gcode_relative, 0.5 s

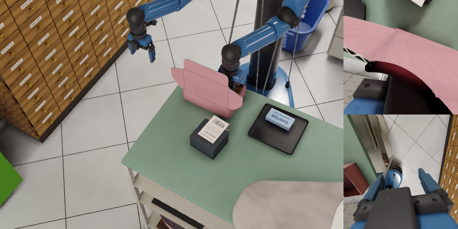R 547 -341 971, 0 0 -100, 0 -100 0, 94. L 508 67 925, 0 1 -100, 13 -99 -1, 13. Base. Camera 1505 512 2324, -45 -35 -82, -52 85 -7

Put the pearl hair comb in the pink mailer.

T2 G91 G1 X4.0 Y-43.4 Z-0.5 A-0.1 B0.1 C-6.4 S9.8
